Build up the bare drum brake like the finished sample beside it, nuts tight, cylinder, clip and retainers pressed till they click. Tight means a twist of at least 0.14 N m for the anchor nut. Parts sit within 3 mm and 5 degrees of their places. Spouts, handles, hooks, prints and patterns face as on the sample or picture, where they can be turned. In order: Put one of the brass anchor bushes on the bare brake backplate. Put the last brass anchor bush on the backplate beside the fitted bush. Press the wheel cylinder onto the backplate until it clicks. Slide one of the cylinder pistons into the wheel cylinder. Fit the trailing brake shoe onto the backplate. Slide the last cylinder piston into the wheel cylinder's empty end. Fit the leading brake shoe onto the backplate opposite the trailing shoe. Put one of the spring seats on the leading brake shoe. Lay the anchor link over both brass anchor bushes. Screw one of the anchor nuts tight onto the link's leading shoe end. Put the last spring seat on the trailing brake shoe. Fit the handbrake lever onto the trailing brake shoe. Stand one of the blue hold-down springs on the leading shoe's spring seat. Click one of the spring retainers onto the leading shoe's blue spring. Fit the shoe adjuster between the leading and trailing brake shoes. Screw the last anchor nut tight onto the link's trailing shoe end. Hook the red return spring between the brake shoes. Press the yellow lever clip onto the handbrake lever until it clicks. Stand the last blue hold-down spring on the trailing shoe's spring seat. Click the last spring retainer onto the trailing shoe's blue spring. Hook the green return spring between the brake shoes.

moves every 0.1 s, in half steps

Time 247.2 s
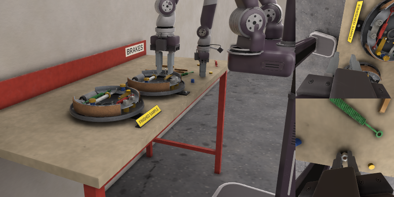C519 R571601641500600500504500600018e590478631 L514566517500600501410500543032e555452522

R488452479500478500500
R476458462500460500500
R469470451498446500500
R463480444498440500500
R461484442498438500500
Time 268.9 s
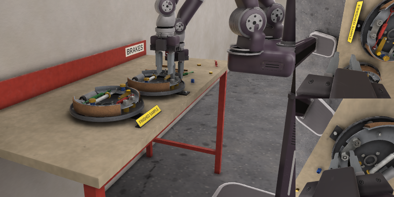C519 R531589583500600500411500455028e578481593 L514566517500600501410500543032e555451522

R504498500500386500500
R502498500500394500486
R502500502500436500500
R502500502500478500500
hold
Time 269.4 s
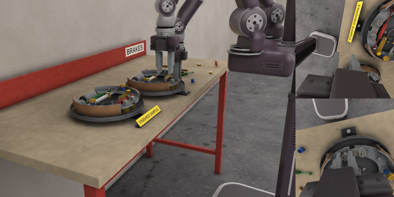C519 R531589583501600500454501411018e578481593 L514566517500600501410500543032e555451522

R502498502500508502500
R502500502500550500500
R502500502500592500500
R502500502500610500500
R502500502500614500500
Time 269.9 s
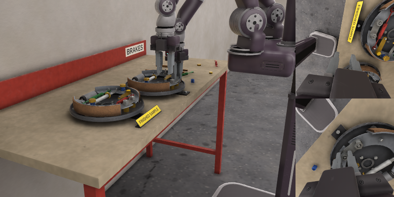C519 R531589583500600500408500460018e578481593 L514566517500600501410500543032e555451522

R502500502500616500500
R502500502500616500500
R502500502500614500500
R504500502500614500500
R504500502500614500500
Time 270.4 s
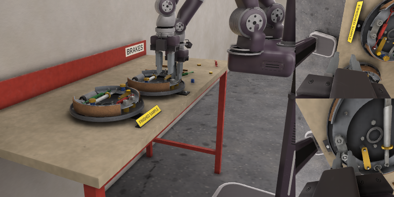C519 R531589583500600501423500563018e578481593 L514566517500600501410500543032e555451522

R504500502498614500500
R504500502498614500500
R504500502500614500500
R504500502500614500500
R504500502498614500500
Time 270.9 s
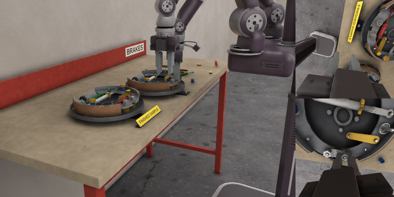C519 R531589583500600501520499598018e578481593 L514566517500600501410500543032e555451522

R504500502498616500500
R502500502498616498500
R502500502498614498500
R502500502500614500500
R502500502500614500500
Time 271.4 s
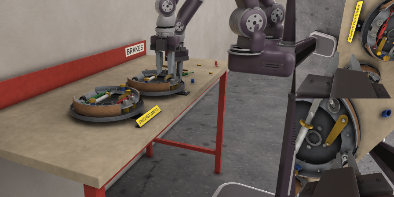C519 R531589583500600500596500527018e578481593 L514566517500600501410500543032e555451522

R502498502500614500500
R502498502500614500500
R504498502500614500500
R504498502500614500500
R502498502500606500500
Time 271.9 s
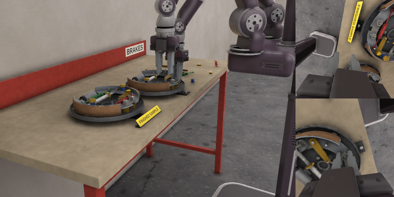C519 R531590583500600500576500435018e578481593 L514566517500600501410500543032e555451522

R502498502500564500500
R502498502500522500500
hold
hold
R502498502500498500510
